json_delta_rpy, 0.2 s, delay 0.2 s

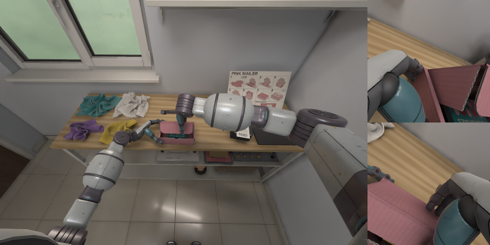R 650 20 888, -12 0 -99, 99 -1 -12, 75, tips 21 9 153, 30 105 155, 6 104 154. L 663 149 798, 2 -89 -46, -100 -2 0, 119, tips 21 20 147, 30 -136 150, 6 -130 154. Base. Head 1 50. Camera 142 2 1514, 64 1 -77, 2 -100 0

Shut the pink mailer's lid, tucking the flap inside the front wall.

{"right": {"position": {"x": 0.1, "y": 0.0, "z": -1.5}, "rotation": {"roll": 0.0, "pitch": -1.4, "yaw": 0.0}, "grip": 0.60, "thumb": {"thumb_x": 0.1, "thumb_y": -3.8, "thumb_z": -0.4}, "index": {"index_x": 0.0, "index_y": -4.4, "index_z": 0.0}, "middle": {"middle_x": 0.0, "middle_y": -3.9, "middle_z": 0.0}}, "left": {"grip": 0.99}}
